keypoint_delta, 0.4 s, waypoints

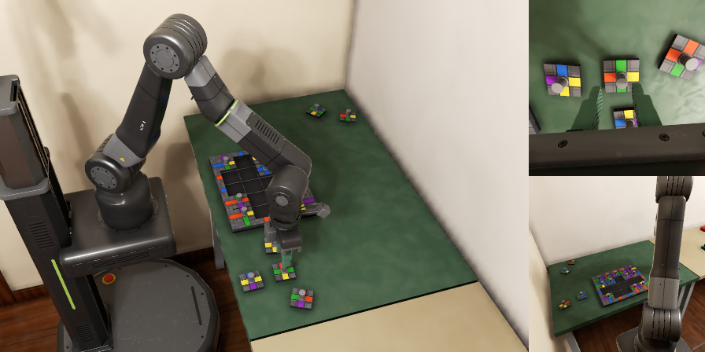R 47 1014 795, -1 100 1, 26 1 -97, 34. Base. Camera 1079, 0 69 73, 100 0 0

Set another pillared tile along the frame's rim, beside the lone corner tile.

R503508495502500499498500498 B500500500
